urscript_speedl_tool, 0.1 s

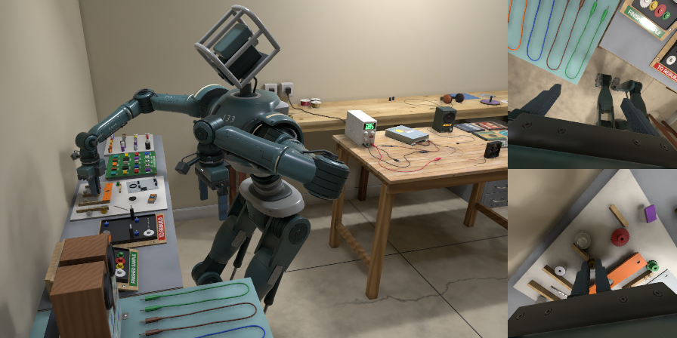R -608 728 1385, 0 100 0, 27 0 96, 11. L -105 523 923, 0 100 0, -49 0 87, 110. Base. Camera 755, 0 41 91, 100 0 0

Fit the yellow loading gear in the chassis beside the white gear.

speedl(in_tool([-0.085, -0.041, -0.086, 0.00, 0.00, 0.26]), a=5) # right
rq_move(236) # right
speedl(in_tool([0.000, 0.000, 0.000, 0.00, 0.00, 0.00]), a=5) # left
rq_move(0) # left
set_base([0.000, 0.000, 0.00])
